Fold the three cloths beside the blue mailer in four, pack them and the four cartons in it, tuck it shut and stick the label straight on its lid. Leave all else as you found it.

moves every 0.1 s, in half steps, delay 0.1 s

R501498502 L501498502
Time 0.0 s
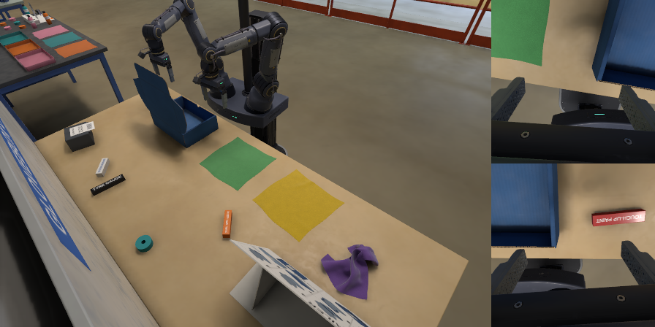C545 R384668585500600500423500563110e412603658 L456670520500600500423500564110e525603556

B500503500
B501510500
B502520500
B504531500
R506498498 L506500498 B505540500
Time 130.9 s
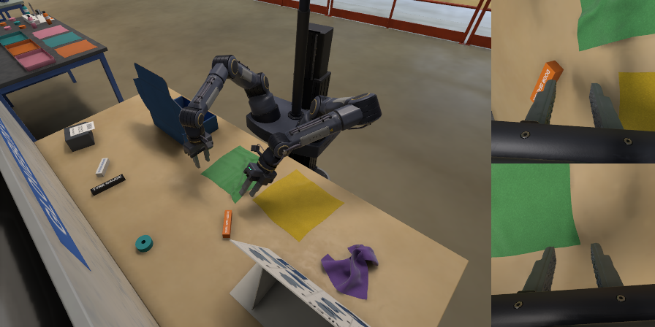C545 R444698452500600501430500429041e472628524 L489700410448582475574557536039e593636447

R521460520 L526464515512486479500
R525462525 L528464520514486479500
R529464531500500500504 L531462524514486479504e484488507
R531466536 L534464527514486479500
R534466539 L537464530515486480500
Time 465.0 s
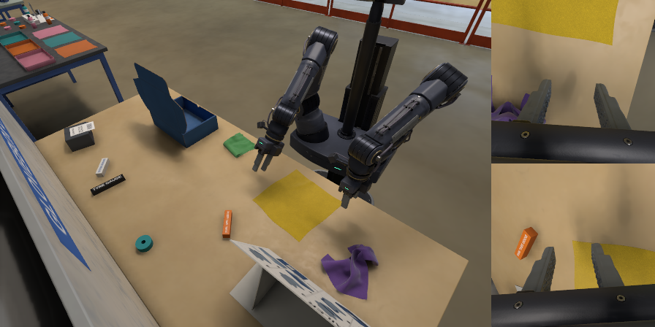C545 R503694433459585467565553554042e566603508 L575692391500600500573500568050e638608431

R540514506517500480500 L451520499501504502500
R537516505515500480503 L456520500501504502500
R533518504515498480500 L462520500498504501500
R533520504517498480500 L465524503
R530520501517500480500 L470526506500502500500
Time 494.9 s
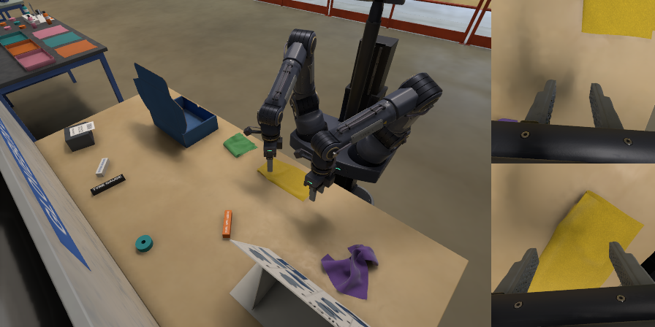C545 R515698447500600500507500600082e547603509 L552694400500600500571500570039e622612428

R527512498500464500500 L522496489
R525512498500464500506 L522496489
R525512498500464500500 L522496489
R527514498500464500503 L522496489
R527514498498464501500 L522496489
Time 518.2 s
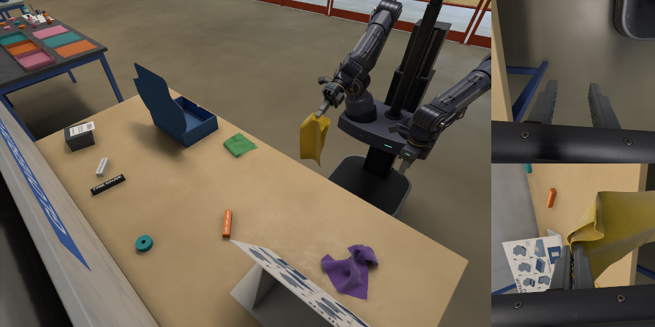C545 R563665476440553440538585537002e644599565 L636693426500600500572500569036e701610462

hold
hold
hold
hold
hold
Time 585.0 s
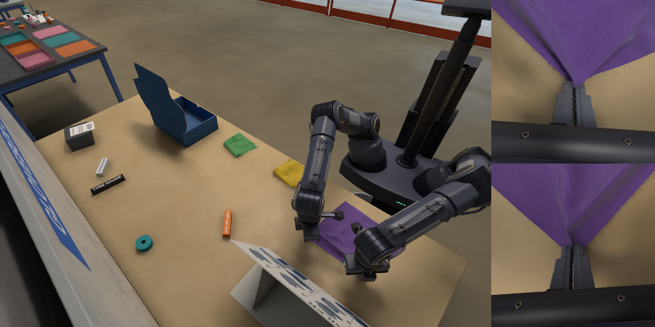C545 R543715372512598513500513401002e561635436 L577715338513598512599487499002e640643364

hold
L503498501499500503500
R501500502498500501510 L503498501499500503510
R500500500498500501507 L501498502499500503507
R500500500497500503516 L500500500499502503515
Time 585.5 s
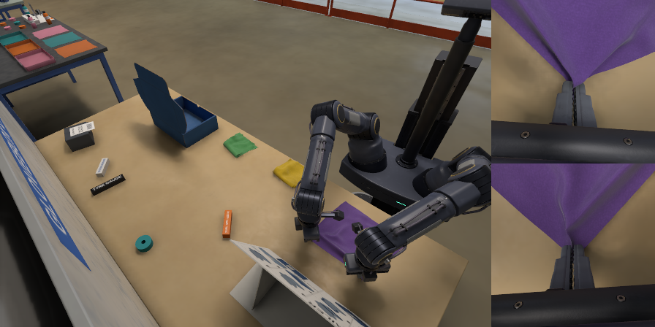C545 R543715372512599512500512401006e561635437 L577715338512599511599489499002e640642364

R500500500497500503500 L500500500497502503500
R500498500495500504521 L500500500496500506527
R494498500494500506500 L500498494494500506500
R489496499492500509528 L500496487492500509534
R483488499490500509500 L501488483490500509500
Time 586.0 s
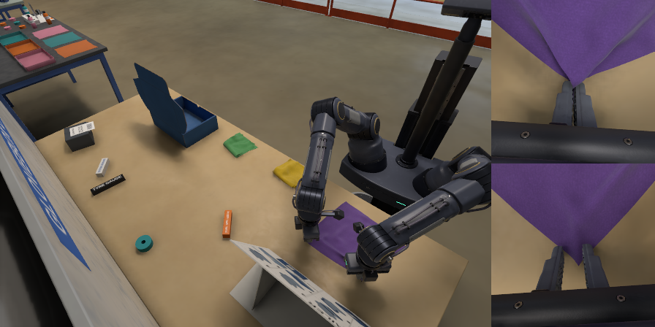C545 R541715372507600507500507400036e561633439 L576715336506600506600494499013e643639364

R479476501490502509503 L502478480490498509526
R487464504492506507500 L504466488494494506500
R501460508495512504503 L510460499496490506500
R508460512497514503500 L513460506497486503500
R511464513499514503500 L514464510497486503503
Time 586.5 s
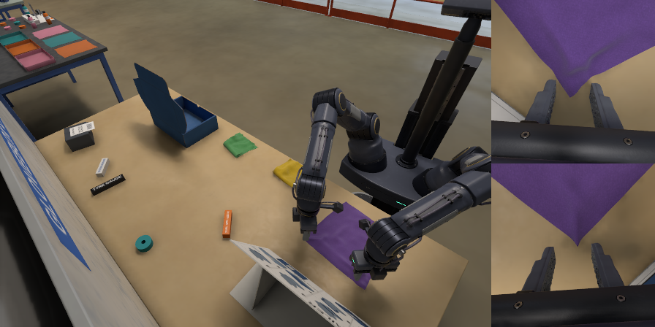C545 R539708373502600501493501400042e563628443 L577708334500600501600500504039e647634364

R513478513499514503500 L513476513499486503500
R511488513499514503500 L513486513500484500500
R511492515500514500500 L513492513500484500500
R513492515500516500503 L513494515500486500500
R513492513500516500500 L513494515500486500500
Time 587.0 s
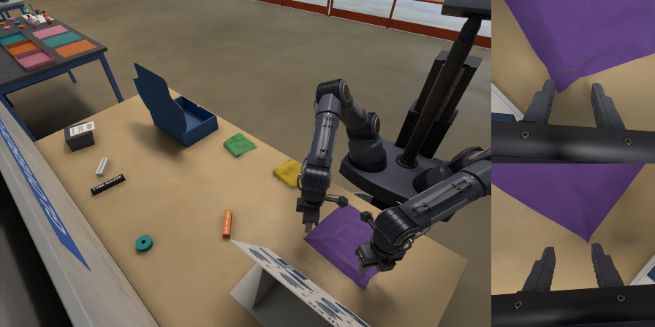C545 R542703377500600499478499403042e566622449 L581703337499600500598501520042e652627367

R513494513500514500500 L513494515500486500503
R513496515500514500500 L513494513500484500500
R515494514500516500500 L513494515500484500500
R515494514500516500500 L513494515500486500500
R515496514500516500500 L513494515500486500500
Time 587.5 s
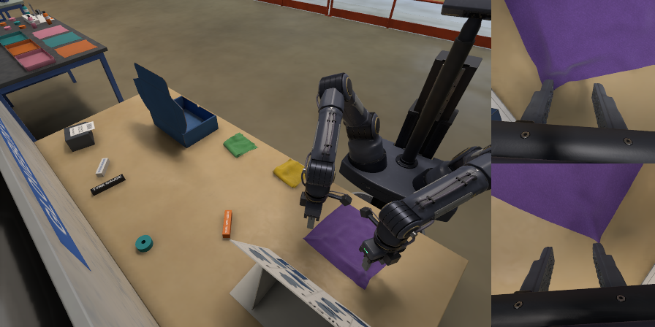C545 R546702380500600499464499407045e568618452 L584702341499600500594501534045e655623369

R515496514500514500500 L514496517500484500500
R517496513500514500500 L514496517500484500500
R517496513500514500500 L516496516500486500500
R515496514500516500500 L516498516500486500500
R518496515502516499500 L514496517500484500500
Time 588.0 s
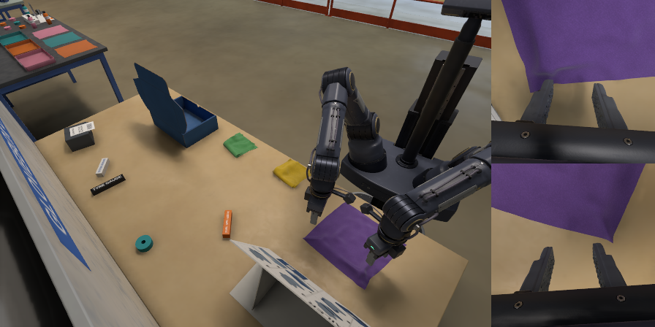C545 R549701383500600499453499412045e570616454 L587701344499600500589501546045e658620371

R518496515500516500503 L514496517500484500500
R520498515500514500500 L516496518500486500500
R519498513500514500500 L516498518500486500500
R517496513500514500500 L514498518500484500500
R518498515500514500500 L514498518500486500503
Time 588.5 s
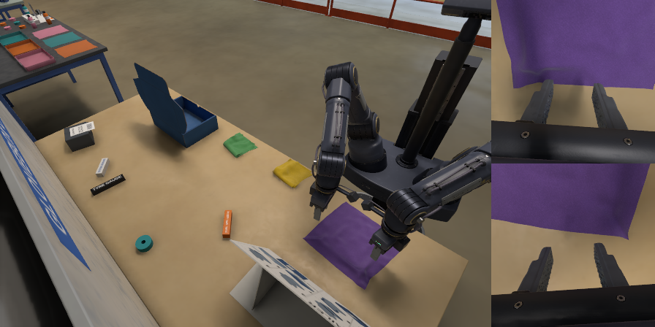C545 R554701387500600500440500420048e573613457 L591701349499600500581501558045e661617374

R517498513500514500500 L516498516500488500500
R516498511500512500500 L513498515500488500500
R516498510500510500500 L511498513500490500500
R513498508500508500500 L508498512500492500500
R511498507500506500500 L509498510502492499500
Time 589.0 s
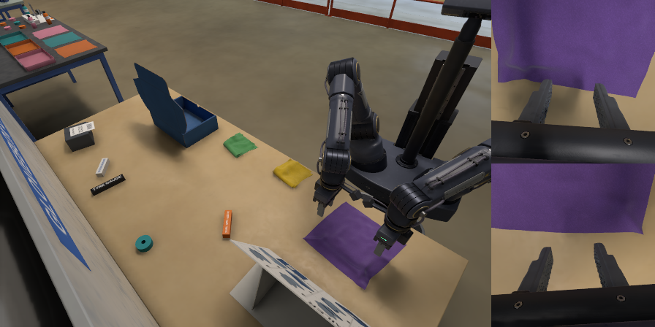C545 R558701390500600500431500427048e575611460 L594701353499600499574501567048e664614377

R509498508500506500500 L507498508
R506498504 L506500504500496500500
R503498503500502500500 L503500503
hold
hold
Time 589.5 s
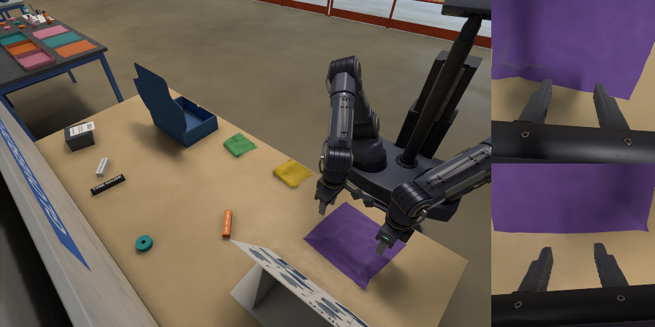C545 R559701391500600500429500430048e576610461 L596701354499600500571500570048e665613377

hold
R507506496500502500500 L499504498500502500500
R511512490 L498512492
R513520483500504500500 L496522487500504500500
R515528480500506500500 L494528483500506500500
R514532485500508500500 L496532487500508500500
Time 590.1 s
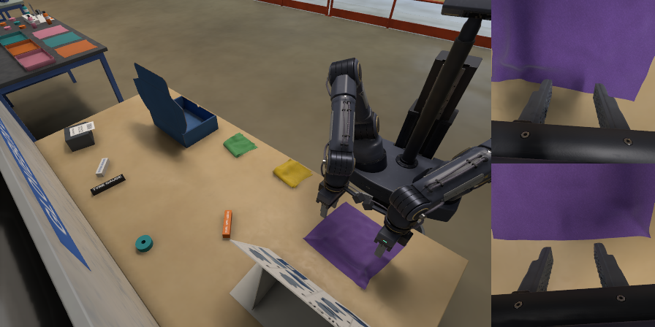C545 R561703388500600500427500431048e576611458 L595704352500600500573500569048e663615376

R511534490500508500500 L497534490500508500500
R507534496 L499534496
R502536499 L500534500e483510499
R501528502 L501526502e485506501
R501520502 L501518502
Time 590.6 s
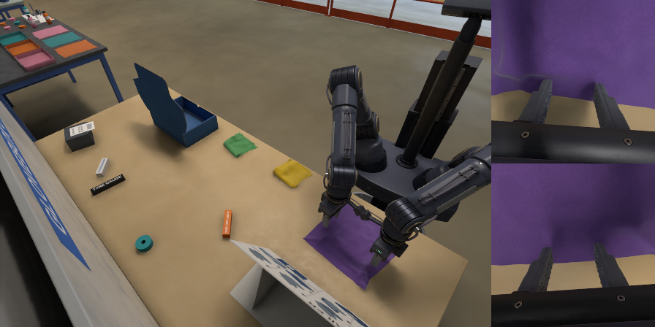C545 R563714386500600500424500435048e575614451 L594714350500600500576500565048e659619373

R503510501 L503510501
L503502501
hold
R500498500
hold
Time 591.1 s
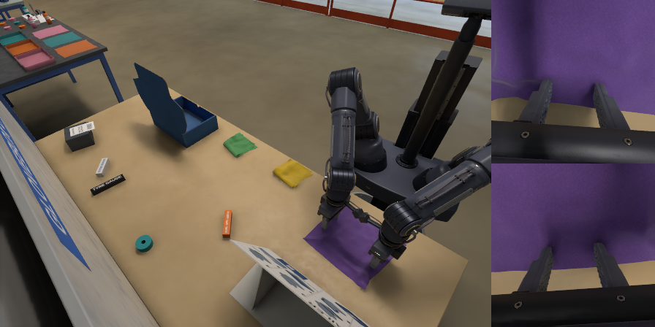C545 R563716386500600500424500435048e574615451 L594716350500600500576500565048e658619373

R500502500 L502504499
R500506500501502502500 L502510499498500501500
R501508502 L500510500
R501508502500500500500 L501508502
R501508502 L501508502500500500497
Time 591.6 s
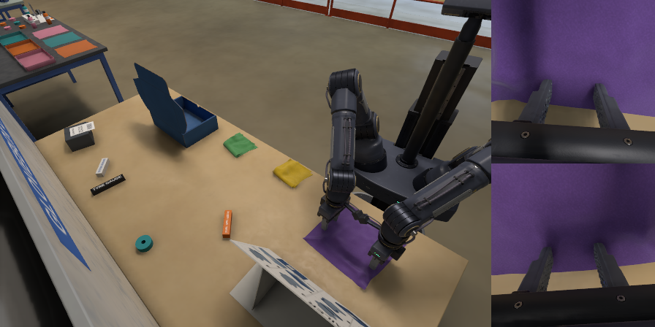C545 R563717385500600500424500435048e574615450 L594717350500600499576501565048e658619373

R501508502 L501510502500500500490
L501508502500500500490
L501508502500500500505
L500508500500500500509
hold
R501506502 L503506501
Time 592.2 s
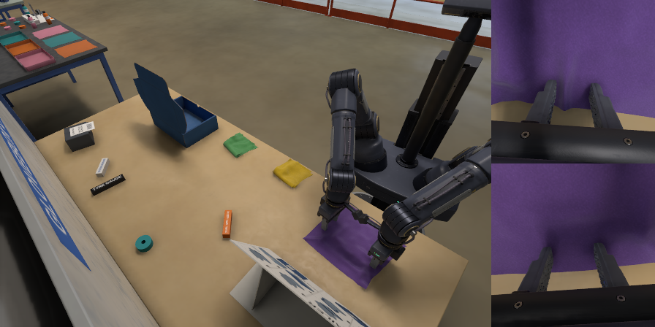C545 R563717385500600500424500435048e574615450 L594717350500600500576500565038e657620373

hold
hold
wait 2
R501506502500500500497 L503508501500500500497
L503508501501500497500
hold
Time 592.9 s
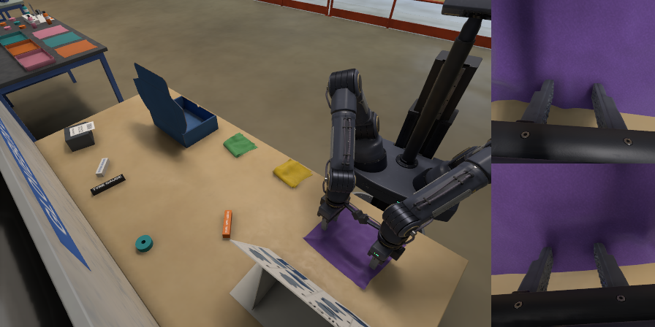C545 R563717385500600500424500435048e574615450 L594717350500600500576500565045e658620373

hold
R501506502500500500496 L503506503500500500497
hold
L504508501
hold
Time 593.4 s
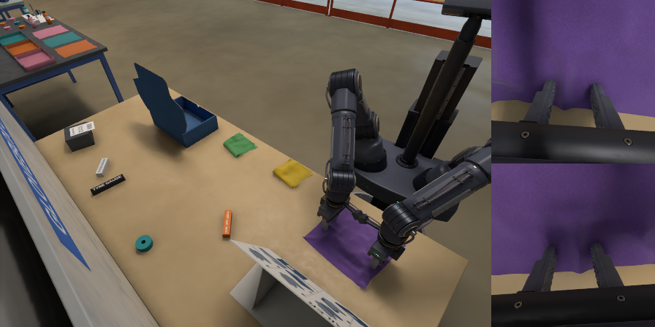C545 R563717385500600500424500435041e574615450 L594717350500600500576500565041e657620373

R501508502
hold
R501506502500500500496 L503508501501500497496
hold
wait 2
R501508502 L505506503
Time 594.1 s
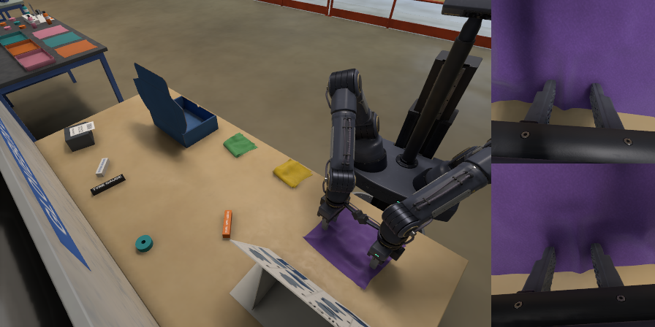C545 R563717385500600500424500435038e574615450 L593717349500600500576500565037e657620373

L505508503
R501506502
hold
R501506502500500500496 L503508503502500499496
hold
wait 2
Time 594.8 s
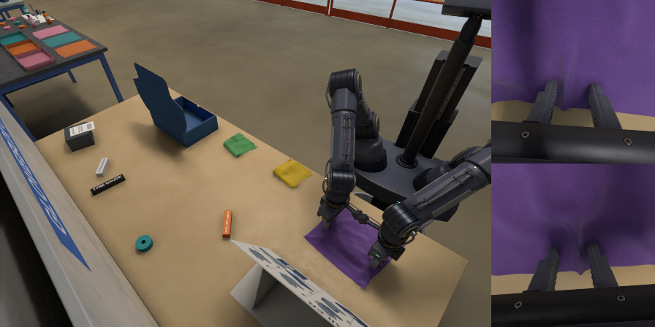C545 R563717385500600500424500435034e574615450 L593717349500600500576500565037e657620372

R501508504 L505506503
hold
R501506502 L503508501
hold
R501506502500500500496 L503508501499500498497
hold
R501508502
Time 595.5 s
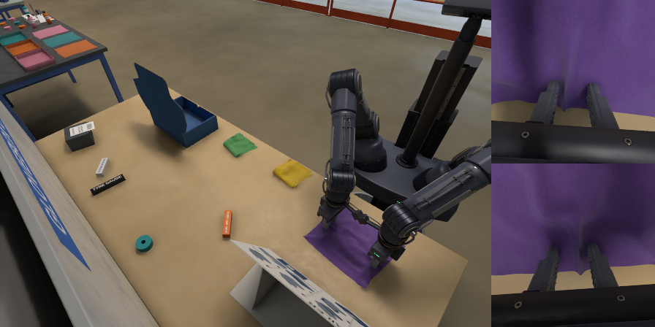C545 R563717385500600500424500435034e574615450 L594717349500600500576500565033e657620373

L503508501502500499500
hold
R501506502
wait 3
R501508504
hold
R501506502
hold
hold
R501508502
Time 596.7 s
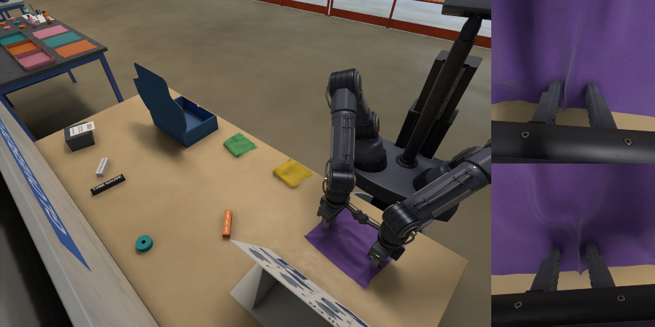C545 R563717385500600500424500435030e574615450 L594717349500600500576500565030e657620373

hold
hold
R501506502
hold
hold
hold
R501508502
hold
hold
R501506502
hold
hold
hold
R501508502
hold
hold
R501506502
hold
hold
hold
R501508502
hold
hold
R501506502
hold
hold
hold
R501508502
hold
hold
R501506502
hold
hold
hold
R501508502
hold
hold
R501506502500500500496 L505508503501500497496
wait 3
R501508504
hold
hold
R501506502
R501506502500500500496 L505508503502500499496
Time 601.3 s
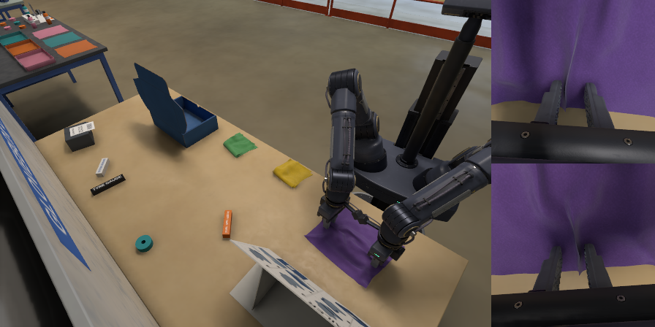C545 R563717385500600500424500435026e574615450 L594717349501600500576500565026e657620373

hold
hold
R501508502 L503508501
hold
hold
R501506504
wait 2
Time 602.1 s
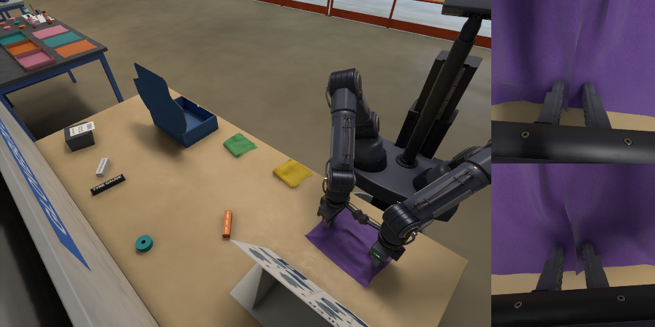C545 R563717385500600500424500435022e574615450 L594717349500600500576500565022e658620372

R501508502
R501508502500500500497 L503508503499500498496
R501506502
hold
R501506502500500500497
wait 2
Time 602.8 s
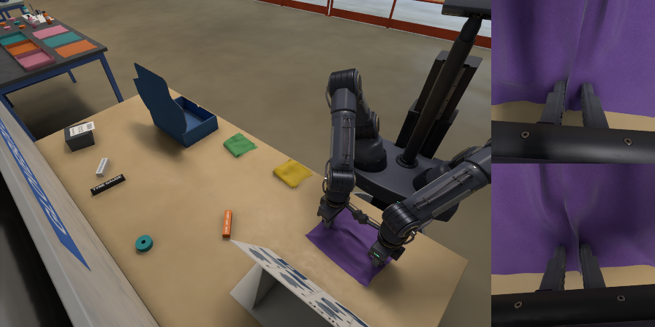C545 R563717385500600500424500435017e574615450 L594717349501600500576500565019e657620373

hold
hold
R501508504500500500497 L504508501502500499496
R501508504500500500496
R501506502
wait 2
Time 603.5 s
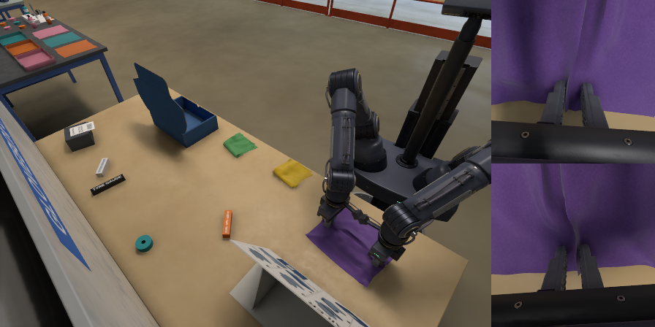C545 R563717385500600500424500435014e574615450 L594717349500600500576500565015e658620372

hold
R501508502
hold
R501506502500500500497 L503508503499500498496
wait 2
L503508501502500499500
hold
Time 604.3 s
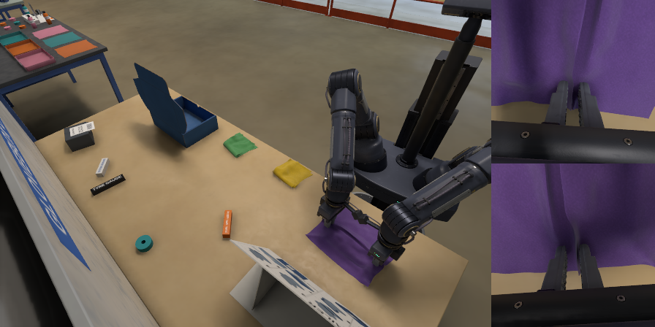C545 R563717385500600500424500435014e574615450 L594717349501600500576500565012e657620373

R501508502
hold
R501506504
hold
hold
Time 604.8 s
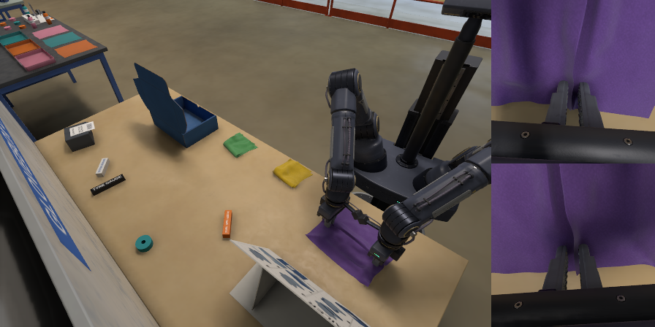C545 R563717385500600500424499435013e574615450 L594717349500600500576500565012e657620372

R501508502500500500497 L505508503502500499497
R501508502500500500497
R501506502500500500505
L503508501499500498500
hold
hold
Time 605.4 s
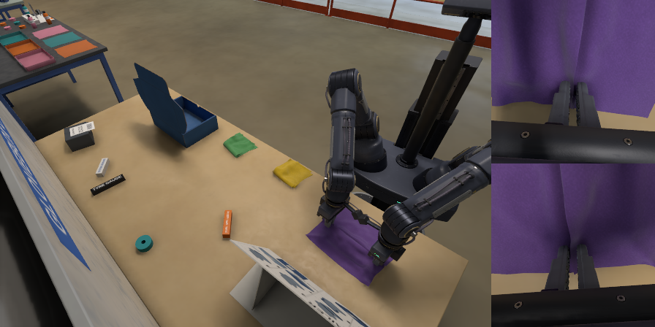C545 R563717385500600500424499435009e574615450 L594717349500600500576500565007e657620372

R501508504
hold
R501506504500500500505 L503508503502500499497
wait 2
L504508501499500498506
hold
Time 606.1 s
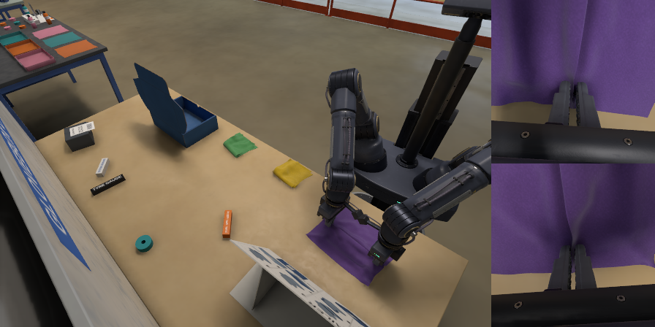C545 R563717385500600499424499435005e574615450 L594717349500600500576500565003e657620372

hold
R499508503
hold
R499506504500500500490 L503508501502500499495
hold
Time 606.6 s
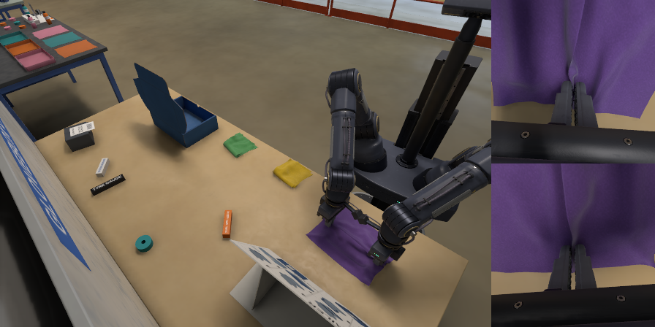C545 R563717385500600499424499435005e574615450 L594717349501600500576500565004e657620372

hold
hold
R501508502
hold
hold
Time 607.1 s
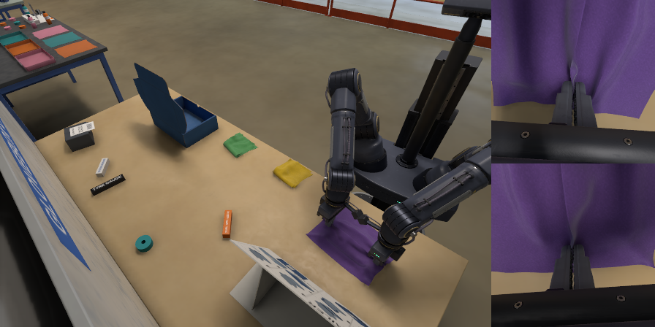C545 R563717385500600499424499435002e574615450 L594717349500600500576499565003e657620372

R501506504
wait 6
R501504502 L505504503
R501502502 L505502503
R501494504502500499500 L503494503
R501486504 L503486503
R503476501 L503476503498502501500
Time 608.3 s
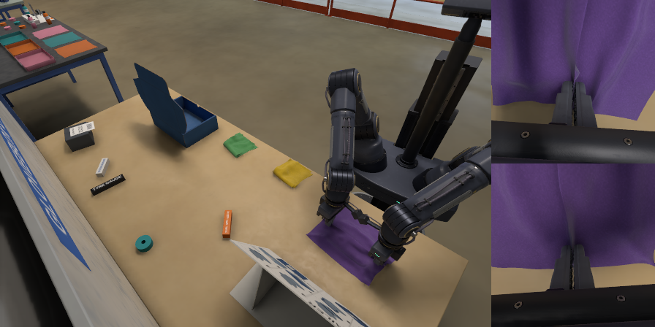C545 R563717386500600500424500435002e574615450 L594717349501600501576499565003e658620372

R505470503 L504470505
R506466504 L504464507
R506460506 L505458509
R507454508 L506452511500498500500
R508448512502500499500 L507446515
